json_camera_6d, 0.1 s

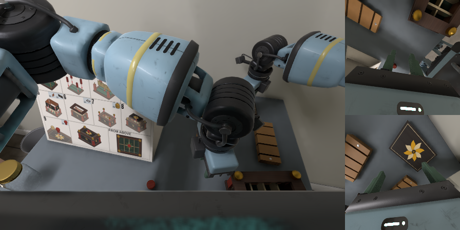R 279 -53 643, 0 64 76, 73 -52 44, 100. L 84 122 411, -1 64 77, 13 76 -63, 36. Base. Head 0 50. Camera 541, 0 -64 -76
{"right": {"position": [0.279, -0.053, 0.643], "rotation": [-0.680, -0.561, 0.472, 0.733, -0.519, 0.439], "gripper": 0.100}, "left": {"position": [0.084, 0.122, 0.411], "rotation": [0.992, -0.095, 0.087, 0.129, 0.763, -0.633], "gripper": 0.036}, "base": [0.000, 0.000, 0.000], "head": [0.000, 0.871]}

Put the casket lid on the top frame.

{"right": {"position": [0.291, -0.064, 0.666], "rotation": [-0.882, -0.362, 0.302, 0.471, -0.676, 0.567], "gripper": 0.100}, "left": {"position": [0.084, 0.122, 0.411], "rotation": [0.992, -0.095, 0.087, 0.129, 0.763, -0.634], "gripper": 0.036}, "base": [0.000, 0.000, 0.000], "head": [0.002, 0.870]}
